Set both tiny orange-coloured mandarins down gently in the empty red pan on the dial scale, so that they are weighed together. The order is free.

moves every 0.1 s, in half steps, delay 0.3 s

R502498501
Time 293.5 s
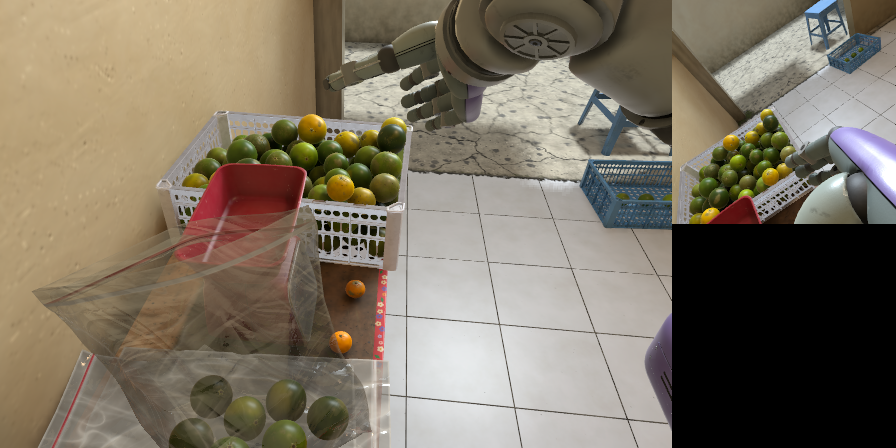C538 R511548363427552545566536566093t515490622i521603619m504605623r487605619l472601598e552526320

hold
Ri501500500r500493502l500498501
Ri502500500m501500500r500464501l501481507
Rm502500500r501441485l504457503
Ri502500500m502500500r503437465l509439482
Rr505459461l509450468
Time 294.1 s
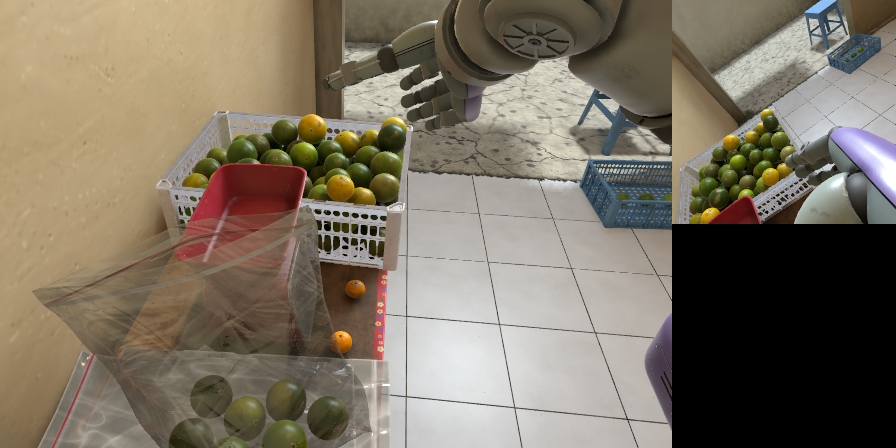C538 R511548362427552545566536566093t515490622i522603619m504605623r487602621l472600599e552526320

Rr503483470
Rr501497490l503492483
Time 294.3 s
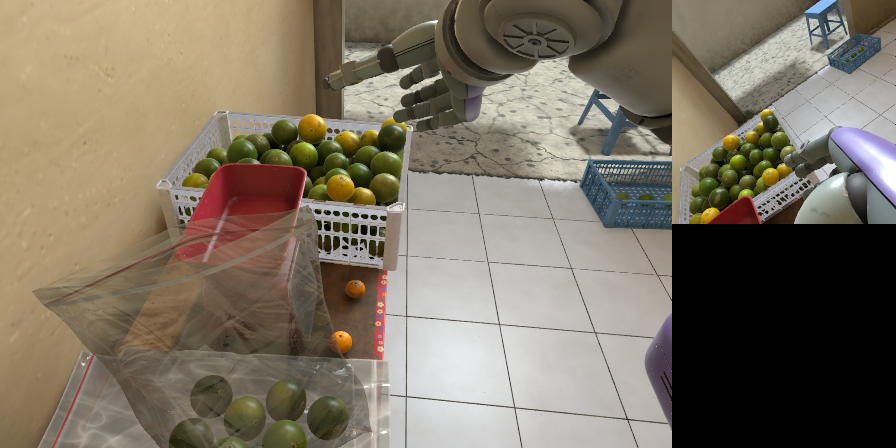C538 R511548362427552545566536566093t515490622i523603619m505605623r487573621l472583605e552526320

Rr500499493l502498494
R501504506502496494500t500504500i500497501m500496500l501499497
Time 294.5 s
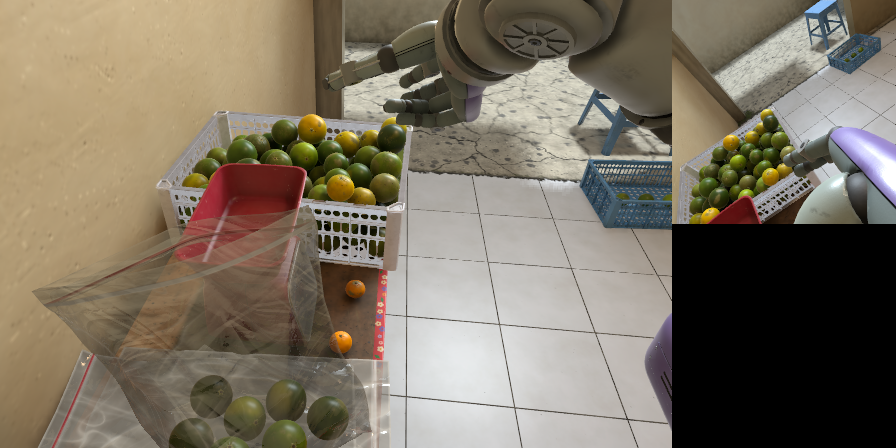C538 R511548362427552545566536566093t515490622i524603619m506605623r491534588l480537582e552526320

R500510512507490483500t500507500i500494502m500493500
R497520519511482472500t500510500i500491503m500490500
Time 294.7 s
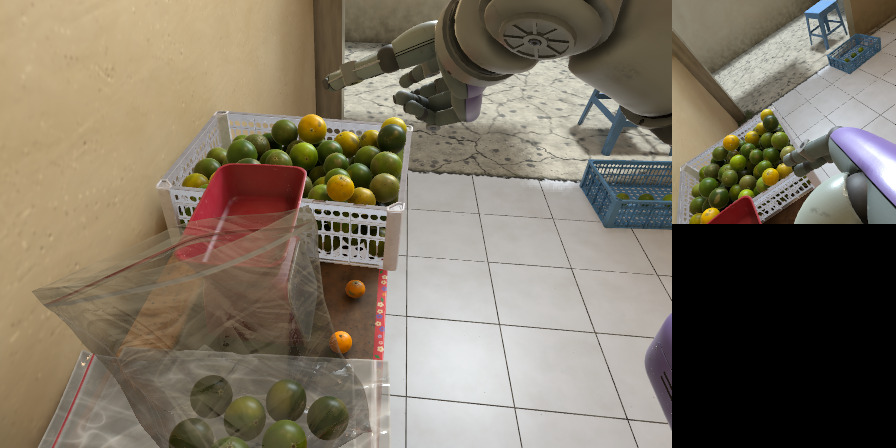C538 R511548362427552545566536566093t515490622i524603619m506605623r491532581l481533574e552526320

R495526523514476464500t500511500i500492502m500489500
R493532529517468456500t500511500i500491502m500489500
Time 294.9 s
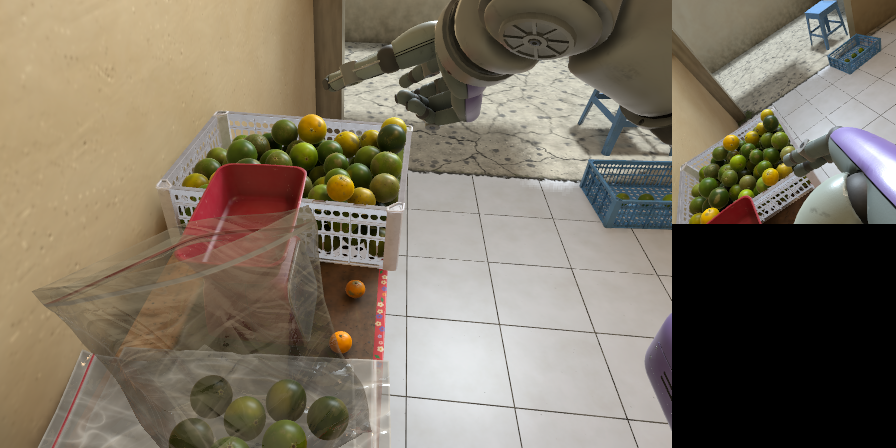C538 R511548363427553544566535567093t515491622i524603619m506604623r491532580l482533572e552526320

R491536532517462452500t500512500i500491501m500488500
R491542535517456449500t500510500i500490501m500488500
